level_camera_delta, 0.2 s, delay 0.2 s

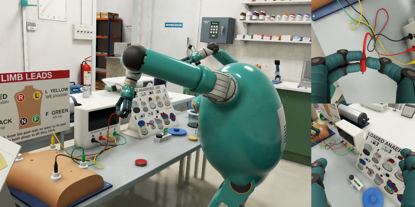R 137 140 1671, -85 50 -14, -16 0 99, 126, tips 0 -75 146, 12 74 147, -12 74 147. L -145 347 1268, -26 95 -19, -49 4 87, 4, tips 0 12 130, 12 -8 130, -12 -10 132. Base. Camera 558, 1 21 98, 100 -6 0

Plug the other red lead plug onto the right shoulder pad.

R500500500 L426461444490503522496t500488493i500507496m500512494 B500500500
